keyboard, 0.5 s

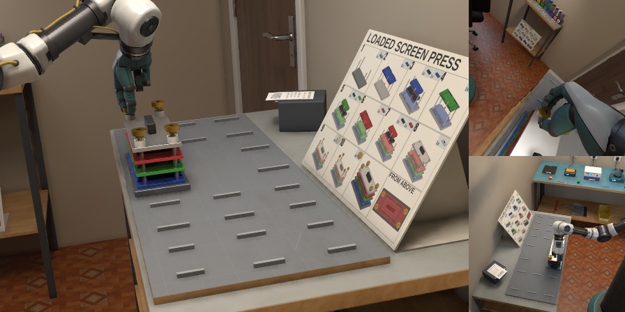R -242 334 1364, -1 100 0, -35 0 94, 20, tips 15 29 124, 24 64 125, 6 65 125, -10 40 60, -21 40 54. Base. Camera 1327, -2 32 95, 100 7 0

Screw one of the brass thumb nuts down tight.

> a1 f1 e55 x15 thumb 0 2 -1 middle -1 -1 -1 ring -1 2 -2 little -1 2 -2
